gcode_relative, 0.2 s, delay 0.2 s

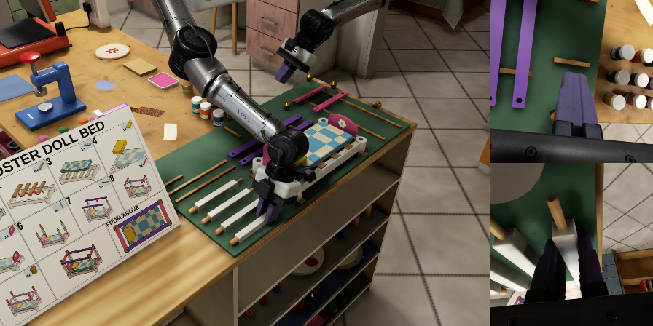R 692 -335 32, 4 -33 -94, 99 14 0, 16. L 374 -36 151, -9 -60 -79, -97 -12 21, 0. Base. Camera 1293 -849 817, -63 46 -63, 59 81 1

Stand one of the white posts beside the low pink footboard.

T1 G91 G1 X0.2 Y1.7 Z46.3 A7.5 B1.2 C0.1 S0.1
T2 G91 G1 X0.0 Y0.0 Z0.0 A0.0 B0.0 C0.0 S0.1
